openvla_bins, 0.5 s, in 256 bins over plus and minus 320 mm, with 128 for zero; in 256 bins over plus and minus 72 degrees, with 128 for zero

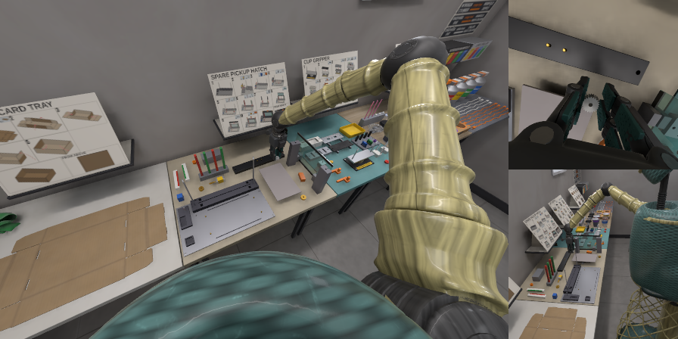R 126 -84 989, 0 67 75, 90 -32 28, 25. Base. Head -11 48. Camera 760, 0 -67 -75

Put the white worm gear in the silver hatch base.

107 111 87 128 114 113 32 128 128 128 128 128
